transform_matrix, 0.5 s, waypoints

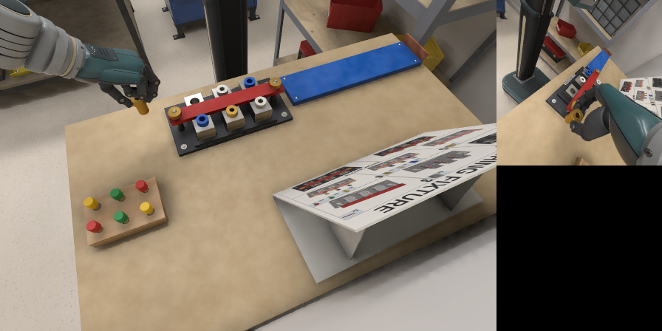R 345 -336 991, 0 -1 -100, -20 98 -1, 21, tips 16 30 124, 23 66 125, 6 66 125, -10 41 57, -22 41 52. Base. Camera 757 -259 1386, -43 17 -89, 37 93 0
matrix: -0.981 -0.196 0.003 0.345 -0.196 0.981 -0.008 -0.336 -0.001 -0.009 -1.000 0.991; gripper: 0.021; thumb: 0.016 0.030 0.124; index: 0.023 0.066 0.125; middle: 0.006 0.066 0.125; ring: -0.010 0.041 0.057; little: -0.022 0.041 0.052
base: 0.000 0.000 0.000

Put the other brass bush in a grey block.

matrix: -0.979 -0.205 -0.001 0.315 -0.205 0.979 -0.002 -0.230 0.002 -0.002 -1.000 0.970; gripper: 0.006; thumb: 0.016 0.045 0.120; index: 0.022 0.059 0.123; middle: 0.006 0.060 0.122; ring: -0.010 0.043 0.056; little: -0.021 0.041 0.051
